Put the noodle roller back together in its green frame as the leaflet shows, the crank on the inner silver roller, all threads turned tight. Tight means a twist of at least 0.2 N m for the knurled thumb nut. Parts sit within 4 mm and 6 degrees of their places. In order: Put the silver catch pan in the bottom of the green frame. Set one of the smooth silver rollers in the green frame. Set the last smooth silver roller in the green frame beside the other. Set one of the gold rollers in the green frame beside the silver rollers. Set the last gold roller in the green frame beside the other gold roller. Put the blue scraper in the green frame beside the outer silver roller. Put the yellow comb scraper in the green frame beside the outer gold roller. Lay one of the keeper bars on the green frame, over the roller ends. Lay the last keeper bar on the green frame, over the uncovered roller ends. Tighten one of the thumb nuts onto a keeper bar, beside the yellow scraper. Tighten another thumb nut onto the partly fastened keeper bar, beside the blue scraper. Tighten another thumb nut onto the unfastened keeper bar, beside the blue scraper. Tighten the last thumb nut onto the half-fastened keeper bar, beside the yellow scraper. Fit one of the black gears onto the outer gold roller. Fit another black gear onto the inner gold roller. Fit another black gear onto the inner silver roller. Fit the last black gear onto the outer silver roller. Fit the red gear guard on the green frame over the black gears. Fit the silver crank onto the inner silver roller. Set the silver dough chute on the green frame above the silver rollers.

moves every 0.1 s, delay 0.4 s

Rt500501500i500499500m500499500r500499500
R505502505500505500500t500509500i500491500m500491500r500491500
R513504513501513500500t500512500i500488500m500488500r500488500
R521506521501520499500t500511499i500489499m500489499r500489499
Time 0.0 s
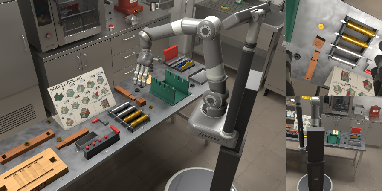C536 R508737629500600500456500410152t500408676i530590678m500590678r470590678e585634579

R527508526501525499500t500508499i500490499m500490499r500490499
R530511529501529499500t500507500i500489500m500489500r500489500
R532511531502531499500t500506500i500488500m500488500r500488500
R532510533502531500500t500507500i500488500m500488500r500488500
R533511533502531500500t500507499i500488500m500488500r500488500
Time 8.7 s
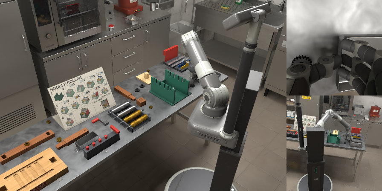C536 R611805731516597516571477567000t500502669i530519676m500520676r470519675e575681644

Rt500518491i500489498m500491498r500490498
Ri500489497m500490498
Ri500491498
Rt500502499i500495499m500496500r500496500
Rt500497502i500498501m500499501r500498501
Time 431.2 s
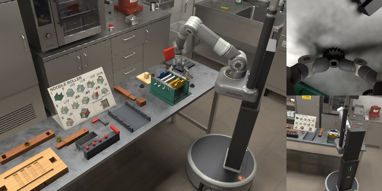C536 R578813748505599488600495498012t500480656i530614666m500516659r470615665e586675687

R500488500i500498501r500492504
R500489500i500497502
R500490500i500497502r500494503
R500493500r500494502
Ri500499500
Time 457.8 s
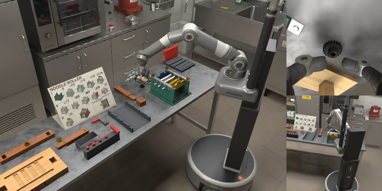C536 R501807714498597523402493519024t500476658i530624657m500523660r470623658e579682674

R500509500501498500500
hold
hold
Rt500499501
Rt500504501m500495500
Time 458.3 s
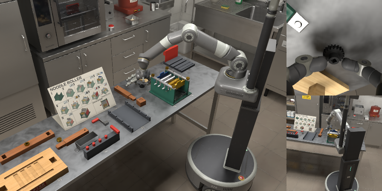C536 R501811714495597526400495499024t500476658i530624657m500523660r470623658e579683674

hold
Rm500495500
Rt500503501m500499500
Rt500498500m500499499
Rt500503498i500497503m500490495r500499500
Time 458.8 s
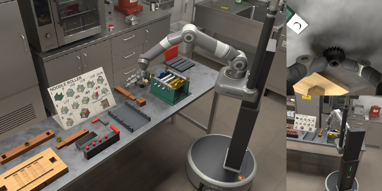C536 R501812714495596526400495499020t500478657i530624657m500521660r470623658e578683674

Rt500508495i500493506m500482490r500496503
Rt500512493i500493506m500477486r500493506
R500501500i500492506m500479488r500493505
Rt500510496i500492506m500483492r500494504
R500498500t500506498i500492506m500489495r500493505
R500493500i500492505r500492505
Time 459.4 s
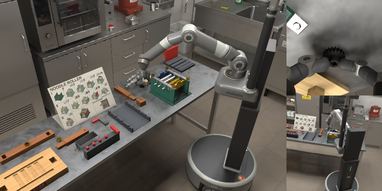C536 R501812714495597526400495499013t500480656i530620661m500516659r470617663e578683674

R500489501t500505498i500492505m500491496
R500488501i500492505r500498501
R500488500i500492505r500497501
R500488500i500492504r500497502
R500491500
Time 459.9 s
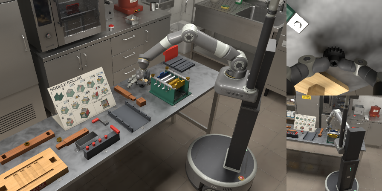C536 R501811714495596526400495499013t500480657i530609669m500516659r470606671e579683674

Rr500496502
Ri500496501r500499500
hold
Ri500498501r500498500
R502492500499503502500
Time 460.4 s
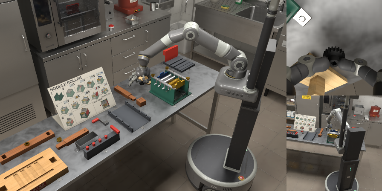C536 R501805714494596526400495499013t500480657i530598675m500516660r470602674e581679674

R505480501498509504500t500506497r500496502
R508466502496515507500r500496502
R510457502495519510500m500489495
R511455503494522511500
R512457502492525512500t500508496m500487494
R513463503491527512500t500509495m500485492
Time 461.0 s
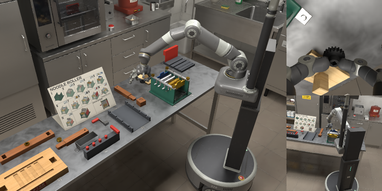C536 R503799714493597524401490508013t500480657i530595676m500516660r470597675e583676673

R514470503490528512500t500511494m500483491
R514476503489528512500t500512493m500481489
R514480503488528511500t500513493m500479488
R514482504486529511500
R514484503485529511500t500514493m500478488
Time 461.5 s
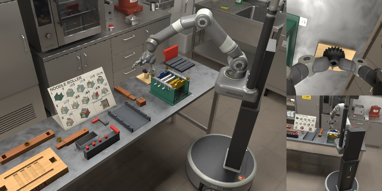C536 R509777715480596517420474554013t500480657i530595676m500516660r470595676e598657673

R514484503485528510500
R514484503484527510500
R514485503483527510500
R515485503483527509500
R515485503482527508500
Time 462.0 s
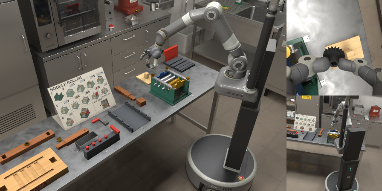C536 R517765717465593507473482595012t500481657i530595676m500516660r470594676e614645675

R514485503480526507500
R514485503479525507500
R514485503479525506500
R514485503478525506500
R514487503478524505500
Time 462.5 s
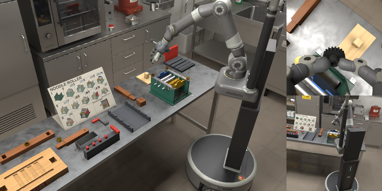C536 R524758718452588500521511597012t500481657i530595676m500516660r470594676e625640677

R514489503477523504500
R514490503476523504500
R514492503475523504500
R514494503475522503500
R511496503480516502500
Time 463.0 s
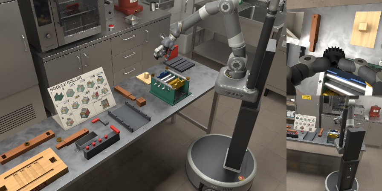C536 R531750720441580491558550564012t500481657i530595676m500516660r470594676e635636678

hold
R500500500498501500500
Rt500512493m500479488
R500500500t500509495i500497501m500485492r500498501
R504499501494504501500t500506497m500490495r500497501
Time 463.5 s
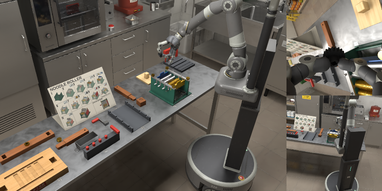C536 R538746721431571483570571514012t500481657i530595676m500516660r470594676e640635679

R509498502483513501500i500498501r500498500
R513498503475518501500t500507497i500501500m500488495r500500499
R514499503472519501500t500508496m500485493r500502499
R514503503472518501500t500510495m500483492
R514507503471517500500t500511494i500501499m500481490r500502500
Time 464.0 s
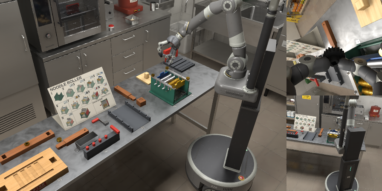C536 R539746721430569481570572504013t500481657i530592677m500517660r470592677e640635679

R514510503470516499500t500513493m500479488
R514514503470515499500t500514492m500477487
R513516504470514499500
R514518503470513498500
R514519503469512497500
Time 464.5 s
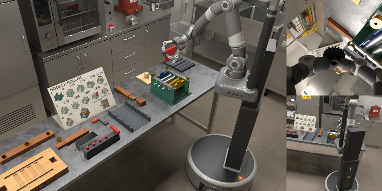C536 R546747723422557474560557444012t500481657i530594677m500516660r470594676e639636684

R514519503469512497500e480519527
R513519503468511496500
R513520502468509496500
R514520503468508496500
R514520503468508495500
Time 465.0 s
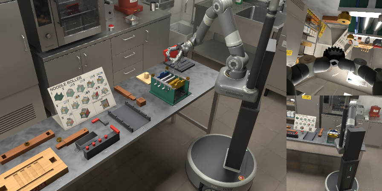C536 R554756724416542466542510410012t500481657i530594676m500516660r470595676e631642696

R513521503468507495500
R513522502468505495500
R513524503467504494500
R514525503467503494500
R514526503468503494500
